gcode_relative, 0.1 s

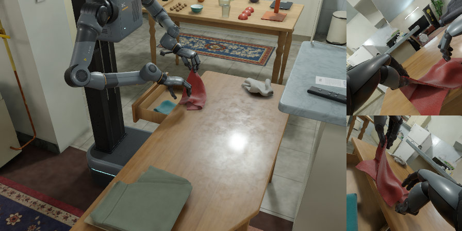R 428 -78 784, 29 14 -95, 81 49 32, 54, tips 17 12 124, 27 82 125, 6 82 125, -16 82 121. L 435 99 841, 44 -7 -90, -89 13 -44, 0, tips 16 -39 124, 24 -53 126, 6 -51 126, -13 -48 121. Base. Camera 946 -1441 1657, -32 76 -57, 93 37 -1

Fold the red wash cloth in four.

T1 G91 G1 X-3.0 Y1.0 Z-5.2 A0.0 B-0.9 C1.0 S53.9
